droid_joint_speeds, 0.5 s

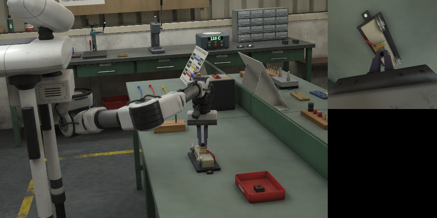R joints 53 101 -85 109 103 -92 -20, 706 19 86, -1 0 -100, -97 24 1, 11. Torso joints 588. Base. Camera 388 -1581 675, 11 96 -27, 99 -12 -5

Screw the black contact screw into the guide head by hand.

[0.01, 0.17, -0.13, 0.00, 0.12, 0.17, 2.17, 0.94, 0.003, 0.000, 0.000, 0.000]
